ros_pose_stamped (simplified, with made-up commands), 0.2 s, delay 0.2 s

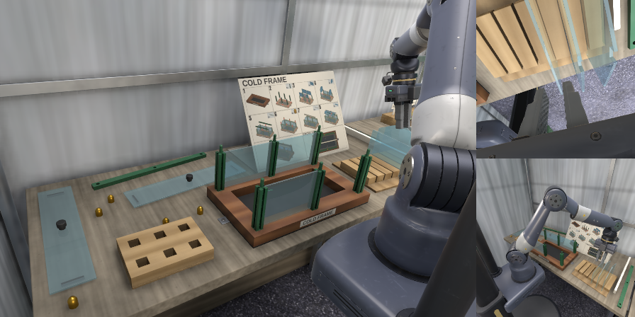R 358 -372 172, -30 2 -95, -7 -100 0, 20. Base. Camera -154 569 504, 74 -49 -46, -53 -85 6
pose: {position: {x: 0.3578, y: -0.3725, z: 0.1725}, orientation: {x: -0.988, y: 0.037, z: 0.150, w: 0.006}}
gripper: {position: 0.0202}
base: {forward: 0.0000, left: 0.0000, turn_left: 0.000}

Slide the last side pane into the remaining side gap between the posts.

pose: {position: {x: 0.3562, y: -0.3718, z: 0.1330}, orientation: {x: -0.988, y: 0.037, z: 0.150, w: 0.007}}
base: {forward: 0.0000, left: 0.0001, turn_left: 0.000}
